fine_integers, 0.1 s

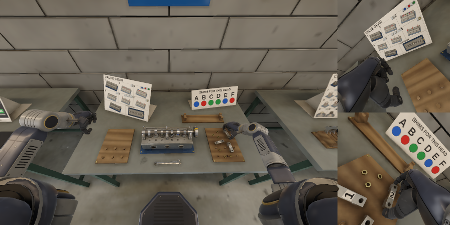R 536 -422 30, 0 0 -100, 97 24 0, 48, tips 15 4 125, 15 89 126, 6 44 74, -10 40 66, -21 39 60. L 447 402 243, 0 0 -100, -100 -1 0, 20, tips 17 -22 106, 17 -72 108, 6 -43 74, -10 -40 66, -22 -39 60. Base. Head 0 49. Camera 111 0 743, 66 0 -75, 0 -100 0
53604,-42226,2987,-19407,-24704,-14,4777,1511,365,12458,1490,8907,12561,635,4376,7438,-986,4019,6593,-2131,3876,5977,44707,40225,24261,-22334,22074,-37,2016,1716,-2232,10610,1681,-7181,10803,594,-4316,7369,-977,-4017,6606,-2170,-3928,5951,0,0,0,10,8513

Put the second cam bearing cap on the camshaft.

53599,-42228,2999,-19407,-24705,-13,4050,1513,884,12458,1491,8361,12560,636,4378,7449,-988,4021,6623,-2100,3877,6007,44702,40210,24269,-22336,22075,-41,2083,1711,-2232,10607,1677,-7243,10799,574,-4315,7353,-977,-4004,6577,-2154,-3938,5953,7,0,0,6,8513
